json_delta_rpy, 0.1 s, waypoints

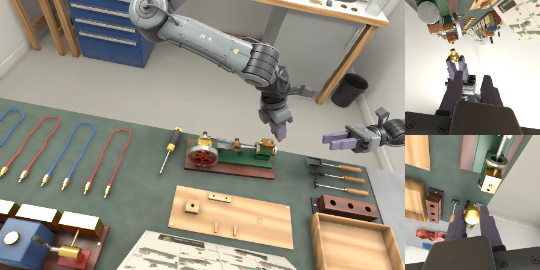R 338 -12 197, 6 43 -90, -90 -37 -24, 24. L 357 145 212, 22 -96 -18, 89 13 44, 30. Base. Camera 836 -283 768, -61 5 -79, -9 99 13

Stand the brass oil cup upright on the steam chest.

{"right": {"position": {"x": -18.4, "y": 0.0, "z": -19.7}, "rotation": {"roll": -18.5, "pitch": 0.9, "yaw": 17.8}, "grip": 0.00}, "left": {"position": {"x": 0.4, "y": -0.2, "z": 0.5}, "rotation": {"roll": -0.1, "pitch": 0.0, "yaw": -0.1}}, "base": {"forward": -0.1, "left": 0.4, "turn_left": 0.0}}
